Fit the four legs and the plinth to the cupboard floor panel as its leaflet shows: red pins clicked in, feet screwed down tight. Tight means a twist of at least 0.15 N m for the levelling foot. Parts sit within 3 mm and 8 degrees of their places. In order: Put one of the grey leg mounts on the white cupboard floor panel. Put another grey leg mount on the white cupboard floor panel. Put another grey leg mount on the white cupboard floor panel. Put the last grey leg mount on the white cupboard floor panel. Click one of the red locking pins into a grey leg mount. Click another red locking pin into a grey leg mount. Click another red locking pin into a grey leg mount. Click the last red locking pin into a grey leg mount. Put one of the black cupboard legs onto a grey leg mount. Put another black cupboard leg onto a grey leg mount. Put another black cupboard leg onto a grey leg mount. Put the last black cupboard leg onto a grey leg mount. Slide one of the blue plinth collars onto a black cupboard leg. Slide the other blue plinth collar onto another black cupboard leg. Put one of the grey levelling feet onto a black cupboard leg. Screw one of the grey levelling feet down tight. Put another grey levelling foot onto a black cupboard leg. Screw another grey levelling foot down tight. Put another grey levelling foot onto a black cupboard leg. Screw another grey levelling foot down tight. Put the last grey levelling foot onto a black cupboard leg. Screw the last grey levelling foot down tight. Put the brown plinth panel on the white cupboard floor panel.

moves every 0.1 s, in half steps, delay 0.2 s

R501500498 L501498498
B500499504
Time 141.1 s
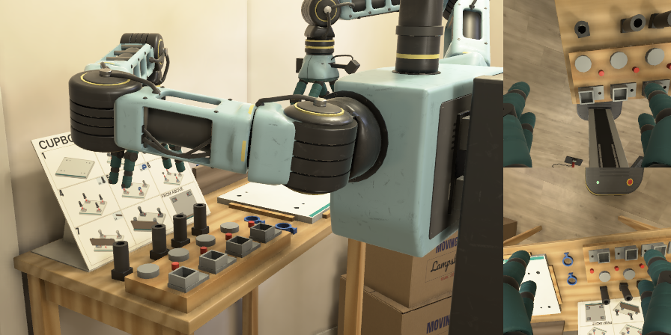C515 R532560557500600500436500423112t519434631i519566631m481566631r481434631e608498566 L449578519500600500564500577112t519566631i519434631m481434631r481566631e450536444

B500496513
B500491527
R503498499 L503500499 B501487540
B501483552
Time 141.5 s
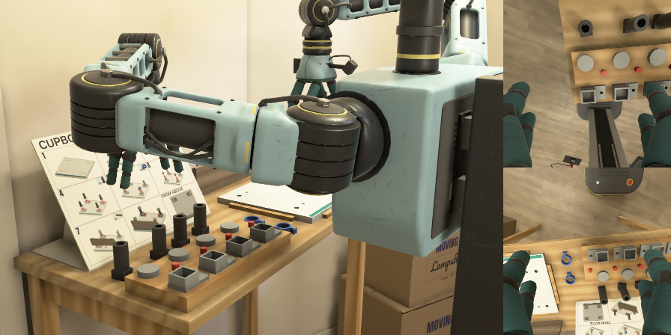C515 R530561557500600500438500422112t519434631i519566631m481566631r481434631e607498567 L448578517500600500562500578112t519566631i519434631m481434631r481566631e451536442

B501480562
B501478570
B502476575
B502475577
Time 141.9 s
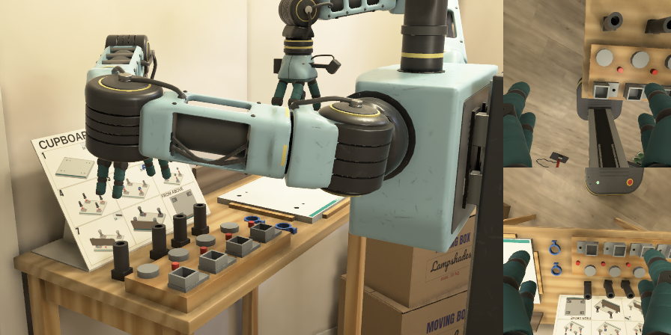C515 R520560556500600500451500413112t519434631i519566631m481566631r481434631e595498577 L445578504500600500549500587112t519566631i519434631m481434631r481566631e459536431

B502475578
B502476575
B502478570
B502480563
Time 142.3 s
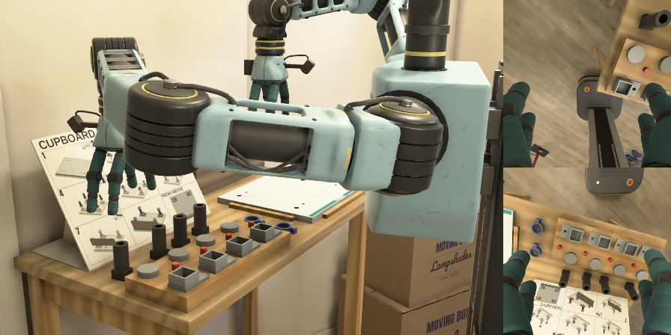C515 R505560552500600500472500404112t519434631i519566631m481566631r481434631e575498589 L445578484500600500528500596112t519566631i519434631m481434631r481566631e474536416

B501483553
B501487542
B500491529
B500495515
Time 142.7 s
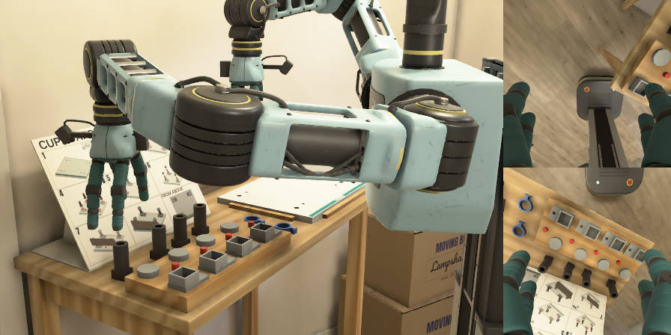C515 R495561547500600500489500401112t519434631i519566631m481566631r481434631e555498595 L447578469500600500511500599112t519566631i519434631m481434631r481566631e488536407

hold
hold
hold
hold
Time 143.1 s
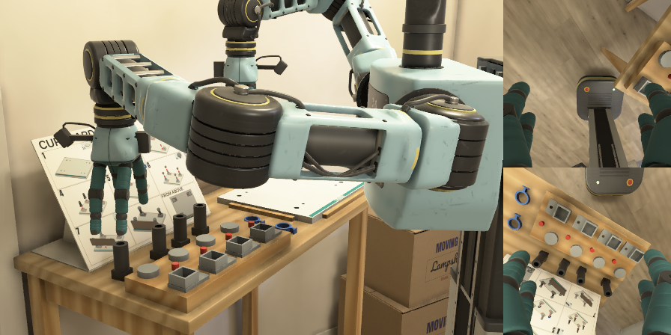C515 R493560545500600500493500400112t519434631i519566631m481566631r481434631e549498596 L448578465500600500507500600112t519566631i519434631m481434631r481566631e493536405

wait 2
R503498503500502500500
R501494513499506502500
R501488526499512504500e522506511
R501484541497516507500e534510517
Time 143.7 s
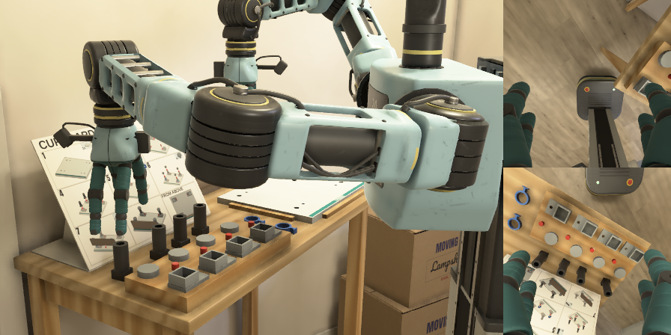C515 R493560545500600500493500400112t519434631i519566631m481566631r481434631e550498596 L448578465500600500507500600112t519566631i519434631m481434631r481566631e493536405

R504480555495522507500e544516524
R506478567493526508500e553524529
R510478573488530508500e560534532
R516482575486532508500e563546535
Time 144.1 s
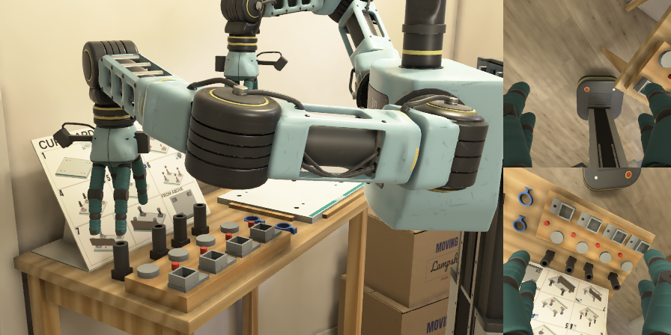C515 R492558551497600498484497401112t519434631i519566631m481566631r481434631e555500599 L448578465500600500507500600112t519566631i519434631m481434631r481566631e493536405

R519490572482532508500e561558537
R522498564479530505500e554570538
R521506551475524503500
R517514534474518501500e525590535
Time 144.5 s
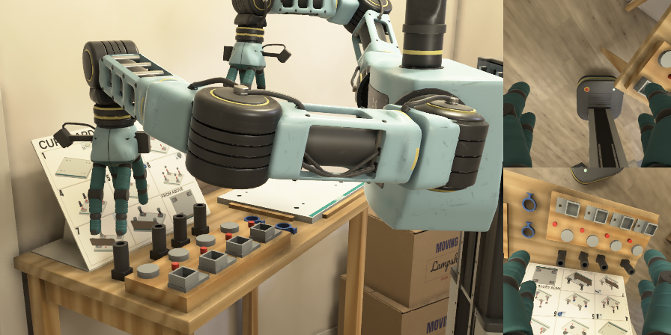C515 R494555564491599489466487407112t519434631i519566631m481566631r481434631e567509606 L448578465500600500507500600112t519566631i519434631m481434631r481566631e493536405

R511522515472510500500e507598533
R505526493473502498500e485594527
R500526472478494496500e465590523
R495524453482486495500e439584519
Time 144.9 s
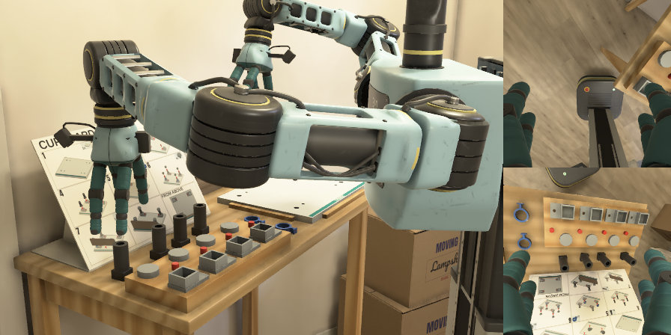C515 R497557572486596474456470415112t519434631i519566631m481566631r481434631e573525613 L448578466500600500507500600112t519566631i519434631m481434631r481566631e493536405

R490520438489478496500e421576510
R486514430497472497500e408556501 Le501500503
R488508427506470496500e402532492 Le501500503
R491500428514470497500e403506486 Le499504502
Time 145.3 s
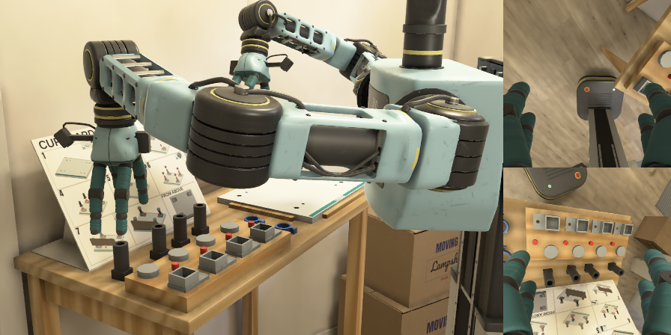C515 R496561565491592461461461417112t519434631i519566631m481566631r481434631e565540616 L448578466500600500507500600112t519566631i519434631m481434631r481566631e493536405

R494498433522470498500e409488480
R496494443525472501500e419472477
R497494452529476503500e428460474
R499492463531482503500e438454472
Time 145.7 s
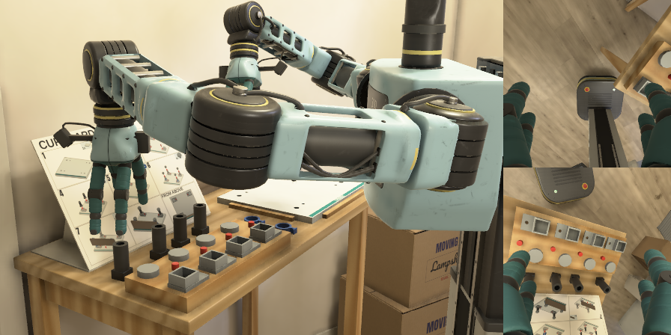C515 R494562553500594467476468409112t519434631i519566631m481566631r481434631e548543614 L448578465500600500507500600112t519566631i519434631m481434631r481566631e493536405

R500492472531486503500e452452475
R500492483528488505500e463454475
R500494489525492503500e472460478
R500494494520494504500e479466481
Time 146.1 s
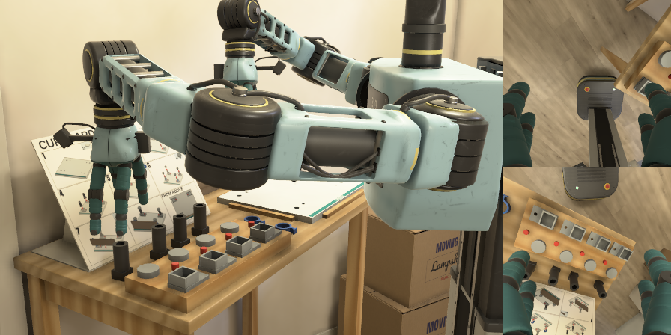C515 R493561546502599485488485402112t519434631i519566631m481566631r481434631e537535609 L448578465500600500507500600112t519566631i519434631m481434631r481566631e493536405

R501496496514496503500
R501496496507498503500
hold
hold
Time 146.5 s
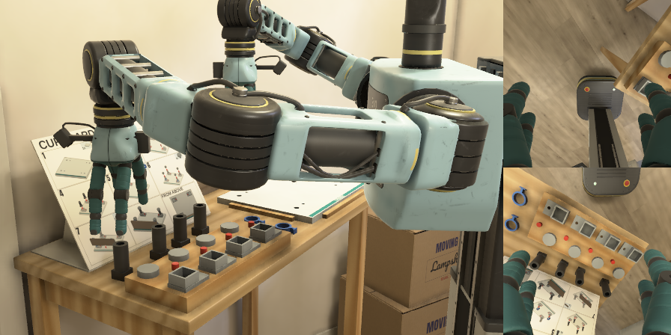C515 R492561545500600498493498400112t519434631i519566631m481566631r481434631e533529606 L448578465500600500507500600112t519566631i519434631m481434631r481566631e493536405

hold
hold
hold
R505498498
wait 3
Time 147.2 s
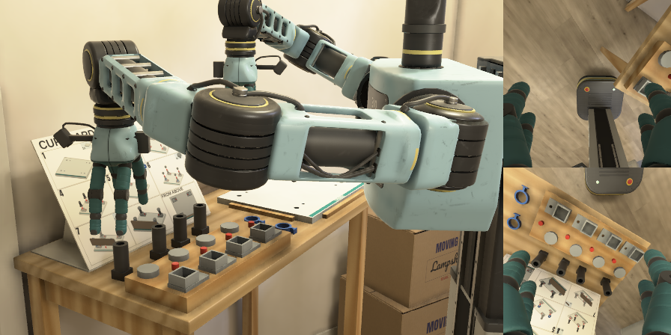C515 R492560545500600500493500400112t519434631i519566631m481566631r481434631e532529606 L448578465500600500507500600112t519566631i519434631m481434631r481566631e493536405

R490514481500474500500t500504500i500496500m500495500r500504500
R480528464500448500500t500512500i500488500m500488500r500512500
R467542446500424500500t500512500
R463548441500414500500t500511500i500489500m500489500r500511500e445506464
